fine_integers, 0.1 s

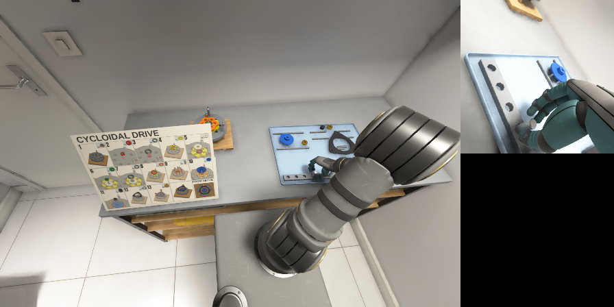R 308 -220 45, 0 0 -100, 93 36 -1, 19, tips 13 23 104, 20 55 105, 5 55 105. Base. Head -6 57. Camera 9 151 690, 55 -6 -83, -10 -99 0
30848,-22009,4500,-17704,-25942,90,1912,1280,2332,10422,2024,5499,10514,549,5510,10492,0,0,0,-1032,9872

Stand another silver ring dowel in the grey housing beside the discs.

30849,-22009,4512,-17703,-25944,89,1188,1280,2732,10422,2024,5099,10514,549,5110,10492,7,22,-2,-1034,9872
